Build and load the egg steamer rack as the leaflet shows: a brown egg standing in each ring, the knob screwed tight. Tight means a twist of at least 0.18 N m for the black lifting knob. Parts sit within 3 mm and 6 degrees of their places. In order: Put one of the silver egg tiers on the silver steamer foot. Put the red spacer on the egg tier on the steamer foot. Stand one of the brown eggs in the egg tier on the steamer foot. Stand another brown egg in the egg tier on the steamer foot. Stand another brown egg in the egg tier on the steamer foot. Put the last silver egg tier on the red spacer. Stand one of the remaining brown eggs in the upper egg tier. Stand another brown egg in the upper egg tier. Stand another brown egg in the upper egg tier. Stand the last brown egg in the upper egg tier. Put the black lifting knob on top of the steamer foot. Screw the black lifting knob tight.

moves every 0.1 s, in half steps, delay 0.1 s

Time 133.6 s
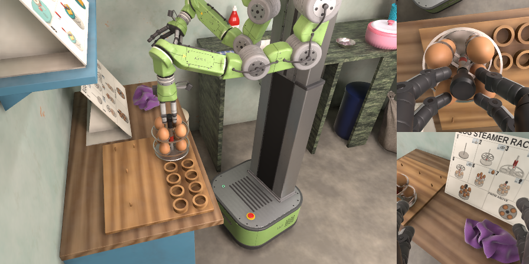C539 R457647580443555439427500569126t518426647i518574647m482574647r482426647e550642576 L469674486500600500522500402028t518522647i518478647m482478647r482522646e544624497

L503500500500396500500
L503500500501398502500
L502498499500398500500e502490499
L502498499500398500500
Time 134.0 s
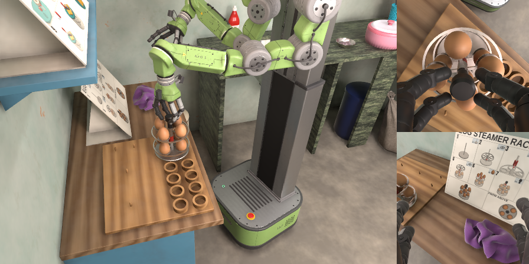C539 R457647580443555439427500569126t518426647i518574647m482574647r482426647e550642576 L469674486500600500584500446028t518522647i518478647m482478647r482522646e545620497

L503498500500396500500
L503498500500396500500
L503498500500398500500
L503498500500398500500
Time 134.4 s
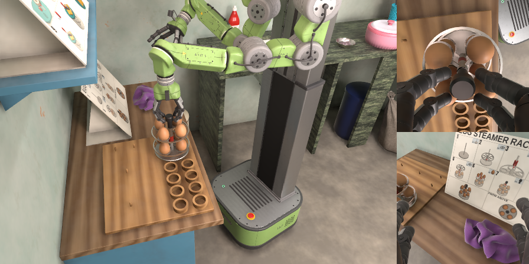C539 R457647580443555439427500569126t518426647i518574647m482574647r482426647e550642576 L469674486501600500595499531028t518522647i518478647m482478647r482522646e545615497

L503498500498396501500
L503500500498398501500e500496500
L503500500500398500500e499502498
L502498499500398500500e499504498
